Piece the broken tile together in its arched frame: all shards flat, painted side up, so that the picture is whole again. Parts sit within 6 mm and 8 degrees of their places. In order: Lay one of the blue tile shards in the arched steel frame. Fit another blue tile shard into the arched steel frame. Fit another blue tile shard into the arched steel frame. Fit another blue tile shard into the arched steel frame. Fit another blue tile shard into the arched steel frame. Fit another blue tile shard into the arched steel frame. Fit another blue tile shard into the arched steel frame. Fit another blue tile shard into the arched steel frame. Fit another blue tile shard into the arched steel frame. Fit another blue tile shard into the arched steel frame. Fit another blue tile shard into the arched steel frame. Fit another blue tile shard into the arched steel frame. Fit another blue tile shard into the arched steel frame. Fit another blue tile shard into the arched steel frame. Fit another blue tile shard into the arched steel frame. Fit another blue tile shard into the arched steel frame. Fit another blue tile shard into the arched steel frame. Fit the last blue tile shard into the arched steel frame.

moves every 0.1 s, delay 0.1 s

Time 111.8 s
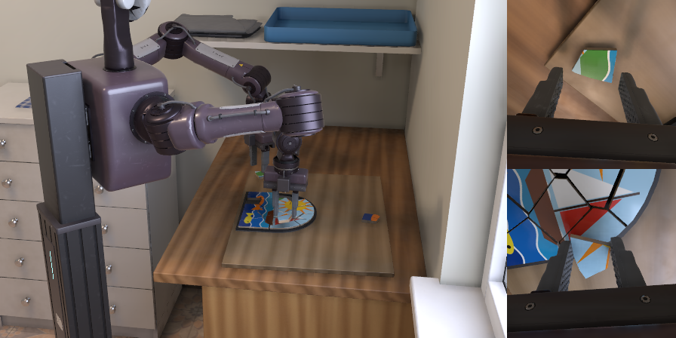C524 R519709659500600499593500463038e522615592 L501713743500600500553500415056e434614758

R505499528500545500500e503494532
R505499528500545500500e502492531
R506498528500545499500e502500529
R505499527501545500500e500500529
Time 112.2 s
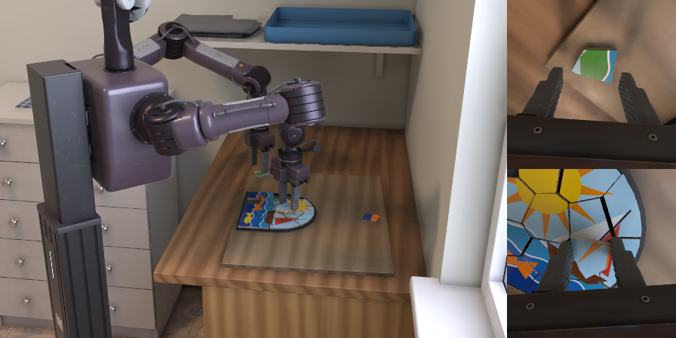C524 R522709670500600499555500417038e523613602 L501713743500600500553500415056e434614758

R506499527501545500500e499499529
R506499528500545499500e499504530
R505500528500545500500e499508528
R505502526500544500500e497504528
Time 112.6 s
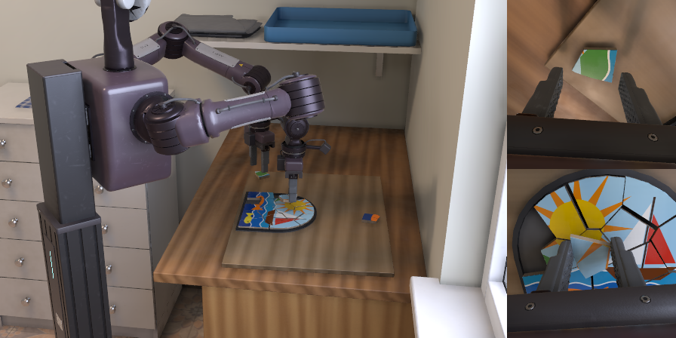C524 R524709683500600500490500401038e523614614 L501713743500600500553500415056e434614758

R506503525500541500500e496504528
R504505520500533500500e497509522
R502506513500523499500e498510515
R501504506500512499500
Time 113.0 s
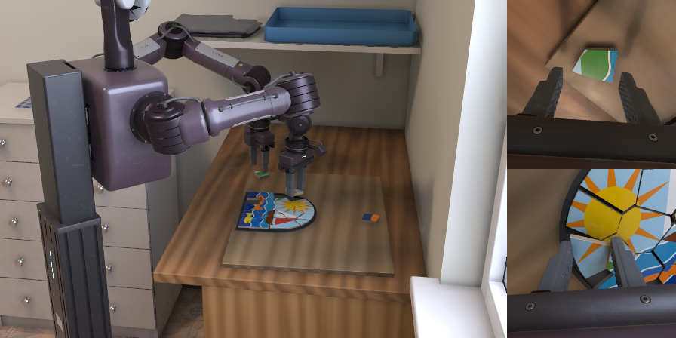C524 R527711694499600500435499424038e521616624 L500713743500600500553500415056e434614758

R500501502501504500500
R499499500501501500500
hold
R499499499
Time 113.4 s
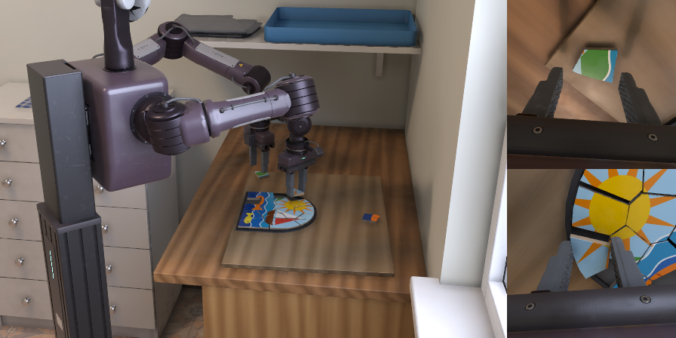C524 R527712696500600501426500432038e521618626 L500713743500600500553500415056e433614758

R500502499 L499503499
R500506498499501500500 L499508498
R500508498 L499510498
R500507499 L499509499
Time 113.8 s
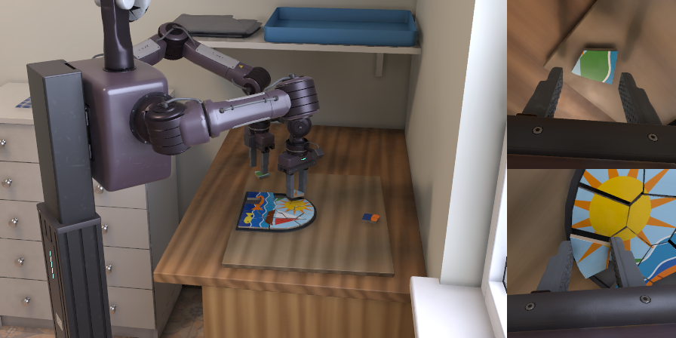C524 R528713696500600500426500433038e521619626 L500715743500600500553500415056e434615758

R500504499 L499506499
R500502499 L499503499
R500501499500500500510 L499501500500499499477
R500500499500500500507
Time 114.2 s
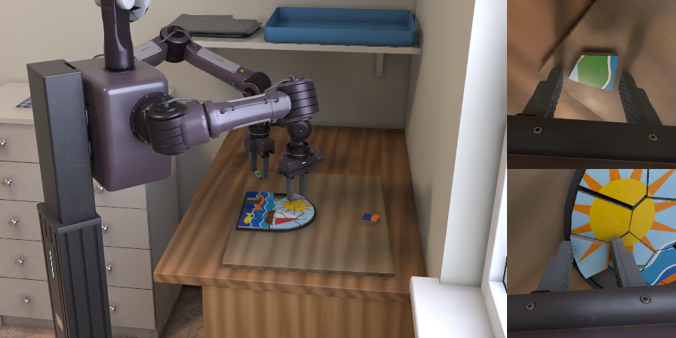C524 R528716696500600500426499433038e521620627 L501718743500600500553500415056e435616758

R499499499 L499499499500500500500
hold
L499499499
hold
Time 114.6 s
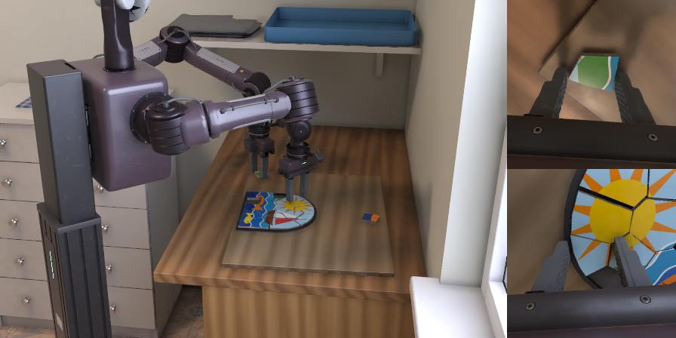C524 R528716696500600500426499433045e521620627 L501718743500600500553500415045e434617758

R499496499 L499495500
R499491499 L499486500
R505488496500498499507 L501482495500507500500
R514489491500495500500 L504486487500518500500
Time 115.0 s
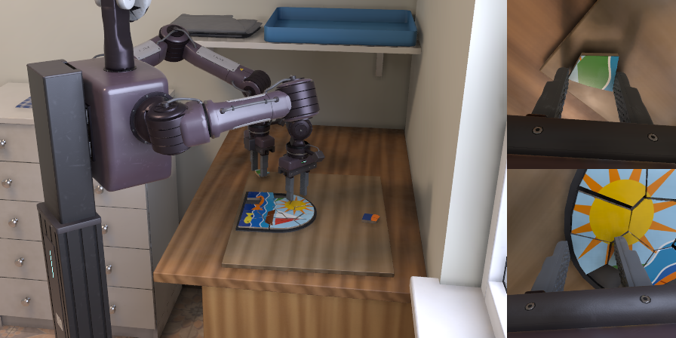C524 R528714695499600499426499433045e521619626 L501715743500600500553500415045e434615758

R524492485501492500500 L508490478500530500500
R533493481501490500500 L511491472500540500500e517486480
R538495478500488500500 L513492469500545500500
R538497478500487500500 L513494469500546500500
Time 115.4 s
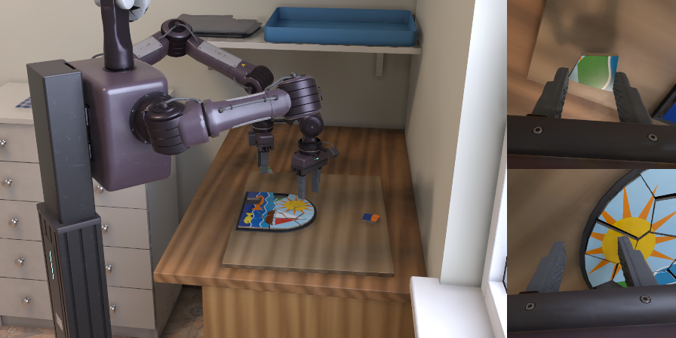C524 R541710689500600500436500423052e522616620 L505710733500600500504500400045e440608750

R537499478500487500500 L512497469500546500500
R538499478500488499500e499496501 L511499469500546499500
R538499479500488499500e499498504 L511500469500546499500
R537498479500488500500 L512499470500547500500
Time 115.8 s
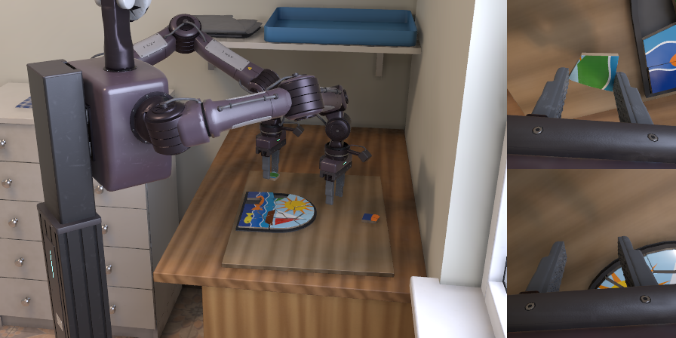C524 R556710680500600500450500414052e522615618 L510709721500600500445500417045e446605742

R536500479500488500500 L512500470499545500500
R534503481500488499500 L511503472499542500500e514503474
R526505485500491499500e500515512 L508505478500535499500e512508481
R516506490500494499500 L504506486500523499500e509512490
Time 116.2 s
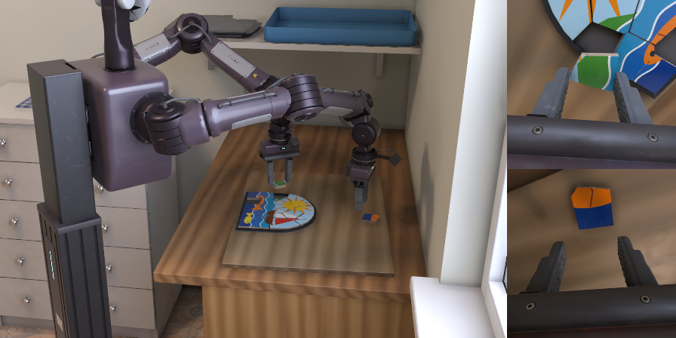C524 R574711670500600500468500405052e522618621 L516710706499600500403499477045e453604728

R508505495 L501504493500512500500e506511496
R502501498500499500500 L499502497500505500500
hold
hold
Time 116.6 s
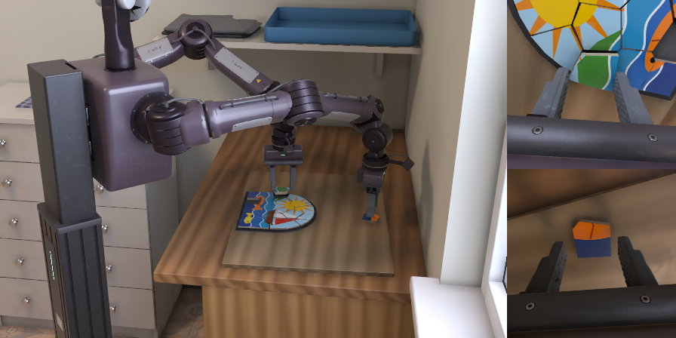C524 R578713668499600500472500404052e523619622 L518712703500600500400500494045e454606728

hold
R498499500
hold
R496499500
hold
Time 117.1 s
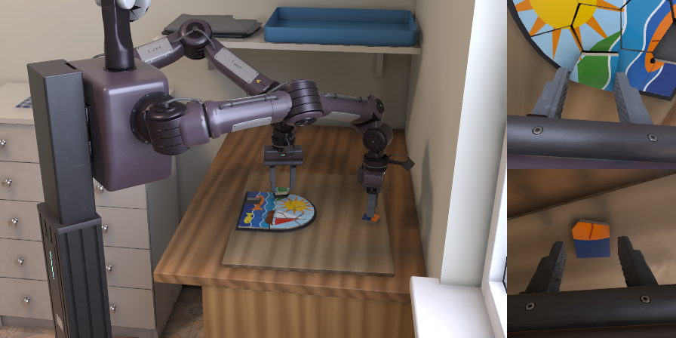C524 R578713668499600500472500404052e523619622 L518712703500600500400500494045e454606728

hold
hold
R499505500499500499500 L498503502
R499510500 L497507503
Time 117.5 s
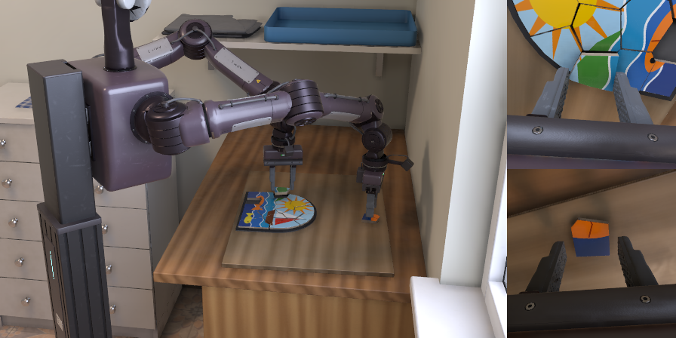C524 R578713668499600500472500404052e523619621 L518712703500600500400500494045e454606728

R498509500 L497507502
R498506500 L498506500e502509501
R497504500e500511504 Le502510502
Re501511503 L499501500
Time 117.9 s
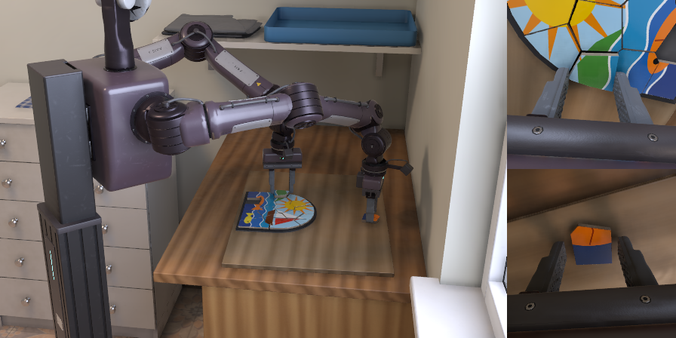C524 R578717668500600499472500404052e523622623 L517715704500600500400500494045e454609729

R498500499
hold
R498499500
R498499500500500500475 L498499500500500500510
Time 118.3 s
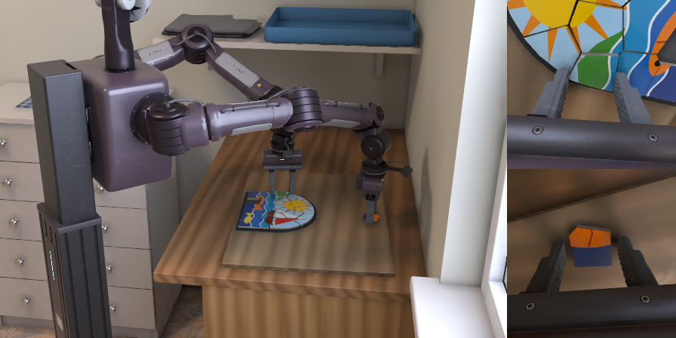C524 R578718668500600499472500404052e523624622 L517716704500600500400500494045e455610729

L498499500500500500507
hold
hold
hold
